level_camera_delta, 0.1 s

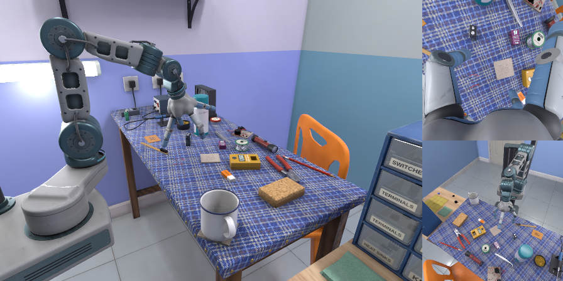R -77 345 900, 24 91 33, 65 11 -76, 120, tips 0 -69 157, 124 0 138, 0 70 158, -124 0 138. Camera 1348, 0 40 92, 100 -1 0

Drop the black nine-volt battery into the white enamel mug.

R487502553502484501501t500500500i500500500m500500500r500500500
